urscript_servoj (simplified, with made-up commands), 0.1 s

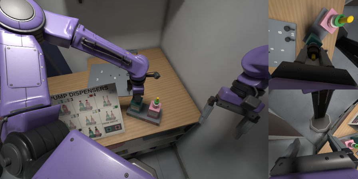R joints 162 -4 14 109 35 -97 42, 361 -146 312, -48 0 -88, 0 100 0, 94. L joints 135 37 36 121 -50 -65 -161, 423 180 174, 0 0 -100, -85 -53 0, 40. Torso joints 773. Base. Head 28 54. Camera 114 34 700, 52 27 -81, 46 -89 0
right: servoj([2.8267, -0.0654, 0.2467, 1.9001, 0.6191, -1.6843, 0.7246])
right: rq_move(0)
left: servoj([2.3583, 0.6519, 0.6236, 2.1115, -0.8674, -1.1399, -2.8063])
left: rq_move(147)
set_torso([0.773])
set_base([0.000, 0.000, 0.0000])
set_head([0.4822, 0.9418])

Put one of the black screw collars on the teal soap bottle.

right: servoj([2.8241, -0.0658, 0.2465, 1.8963, 0.6199, -1.6869, 0.7259])
left: servoj([2.3490, 0.6527, 0.6245, 2.1099, -0.8770, -1.1364, -2.8205])
left: rq_move(174)
